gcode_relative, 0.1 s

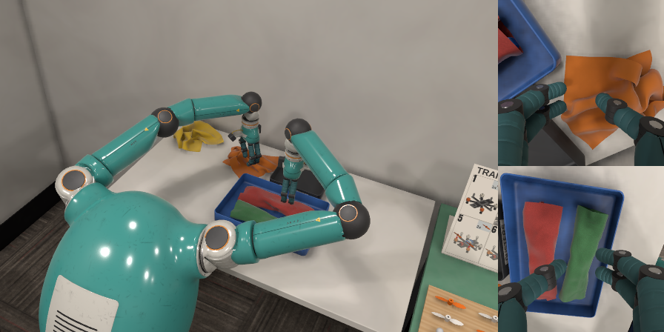R 417 -298 171, 0 -1 -100, -99 -16 0, 32, tips 0 -25 145, 12 24 147, -12 24 147. L 622 -67 81, 0 -1 -100, 61 79 -1, 32, tips 0 25 146, 12 -24 147, -12 -24 147. Base. Camera -632 -590 1163, 71 29 -64, 42 -91 5

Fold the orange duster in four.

T2 G91 G1 X0.5 Y-1.1 Z-2.0 A0.0 B0.0 C0.0 S31.9
